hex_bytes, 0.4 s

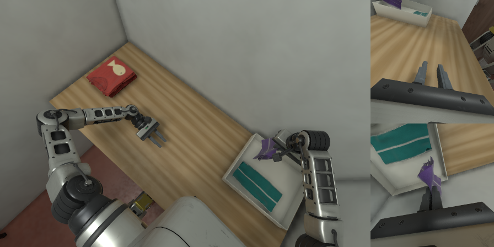R 430 643 145, 13 98 13, -71 0 70, 3. L -56 816 196, 70 42 -58, -64 0 -77, 25. Base. Camera 1653, 7 94 35, 100 -8 0

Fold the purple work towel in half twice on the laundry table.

80780283B800800800F65800800800800800800C51800800800
